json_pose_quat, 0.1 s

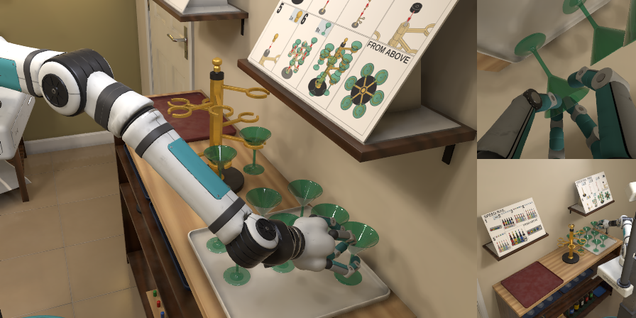R 806 -390 994, 85 31 -42, 39 14 91, 5, tips 0 -2 143, 35 -11 146, 9 12 150, -8 12 149, -35 -11 147. Base. Camera 417 -1045 1587, 21 85 -49, 97 -23 4
{"arm": {"position": [0.806, -0.390, 0.994], "rotation": [0.309, 0.481, 0.690, 0.443], "gripper": 0.005, "thumb": [0.000, -0.002, 0.143], "index": [0.035, -0.011, 0.146], "middle": [0.009, 0.012, 0.150], "ring": [-0.008, 0.012, 0.149], "little": [-0.035, -0.011, 0.147]}, "base": [0.000, 0.000, 0.000]}

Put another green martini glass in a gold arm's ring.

{"arm": {"rotation": [0.310, 0.481, 0.690, 0.443], "gripper": 0.002, "thumb": [0.000, 0.006, 0.137], "index": [0.035, -0.012, 0.146], "middle": [0.008, 0.008, 0.148], "ring": [-0.008, 0.008, 0.148], "little": [-0.035, -0.012, 0.147]}}
